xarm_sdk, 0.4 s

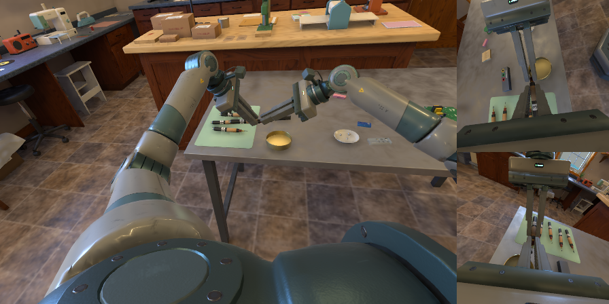R 740 138 96, 22 80 -55, 97 -11 23, 9. L 744 177 94, 21 -52 -83, -95 11 -30, 14. Camera 77 205 526, 76 8 -65, 2 -99 -10
right.set_servo_cartesian([739.8, 137.8, 96.3, 157.5, -53.4, 101.9])
right.set_gripper_position(58)
left.set_servo_cartesian([743.8, 176.9, 94.2, -159.9, -28.2, -106.2])
left.set_gripper_position(96)

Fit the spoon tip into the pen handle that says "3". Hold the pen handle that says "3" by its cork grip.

right.set_servo_cartesian([740.3, 152.0, 96.8, 156.7, -54.4, 102.5])
right.set_gripper_position(0)
left.set_servo_cartesian([743.2, 173.2, 93.9, -159.7, -28.6, -106.7])
left.set_gripper_position(0)
